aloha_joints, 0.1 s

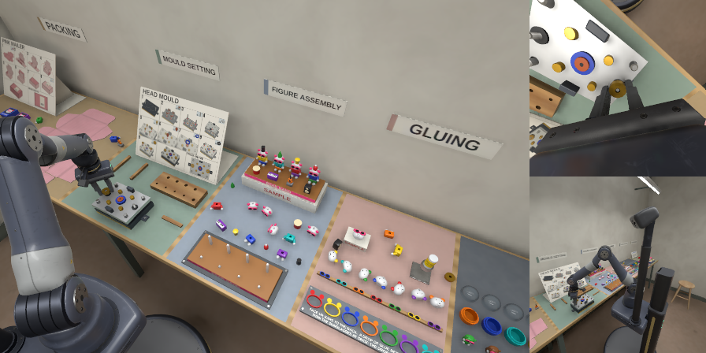R joints -40 45 82 0 53 169, 436 313 875, 1 0 -100, -77 64 0, 29. Torso joints 491. Base. Camera 48 -525 1736, 61 29 -74, 43 -90 0
[-0.695, 0.785, 1.432, -0.004, 0.919, 2.957, 0.26, 0.491, 0.000, 0.000, 0.000]

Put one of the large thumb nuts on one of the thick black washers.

[-0.695, 0.785, 1.431, -0.004, 0.920, 2.903, 0.00, 0.491, 0.000, 0.000, 0.000]
